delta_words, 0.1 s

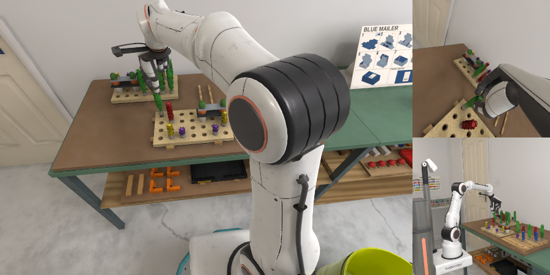R -198 435 630, -1 100 0, -43 0 90, 17, tips 21 47 176, 34 84 178, 9 85 177, -14 60 80, -31 59 72. Base. Camera 629, 0 76 65, 100 0 0

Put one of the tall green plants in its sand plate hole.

R down 9 away 1 tipaway 0 close 15t501509498i499495498m500496499r500500500l501500500 B500500500
